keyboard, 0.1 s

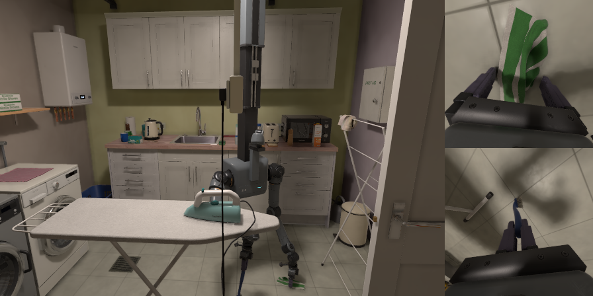R 144 1194 1511, -14 96 -23, 49 27 83, 14. L 535 1472 1716, 0 100 0, 41 1 91, 94. Base. Camera 1497, 0 23 97, 100 0 0

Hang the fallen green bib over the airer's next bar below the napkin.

R> x14 L> f3
